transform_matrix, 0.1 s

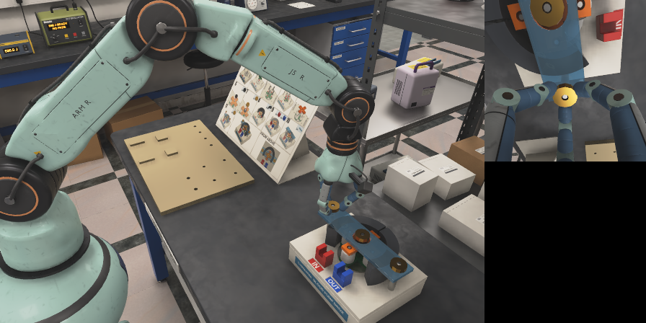R 455 -357 139, 0 0 -100, -56 83 0, 23, tips 0 -20 146, 16 10 146, -17 10 146. Base. Camera -112 -650 691, 58 58 -58, 70 -72 -3
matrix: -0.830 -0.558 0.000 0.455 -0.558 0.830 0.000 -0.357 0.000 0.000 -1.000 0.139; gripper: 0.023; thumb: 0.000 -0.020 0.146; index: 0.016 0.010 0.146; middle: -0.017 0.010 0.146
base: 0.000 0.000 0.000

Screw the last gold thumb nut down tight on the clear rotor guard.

matrix: -0.979 -0.206 0.000 0.455 -0.206 0.979 0.000 -0.357 0.000 0.000 -1.000 0.139; gripper: 0.008; thumb: 0.000 -0.012 0.143; index: 0.005 0.003 0.140; middle: -0.007 0.004 0.141
